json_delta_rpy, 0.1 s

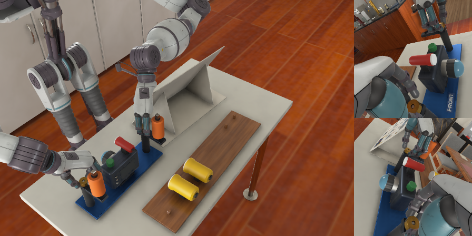R 481 -370 150, 0 0 -100, 37 93 -1, 19, tips 20 37 152, 34 77 154, 8 76 153. L 478 -70 154, 0 0 -100, -66 75 0, 30, tips 22 -33 153, 33 -83 155, 9 -83 154. Base. Camera 1124 -718 1080, -43 57 -70, 80 60 0

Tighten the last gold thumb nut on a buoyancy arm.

{"right": {"grip": 0.15, "thumb": {"thumb_x": -6.0, "thumb_y": -21.9, "thumb_z": 7.0}, "index": {"index_x": 1.9, "index_y": 9.6, "index_z": 3.3}, "middle": {"middle_x": 0.0, "middle_y": 7.2, "middle_z": 3.1}}}
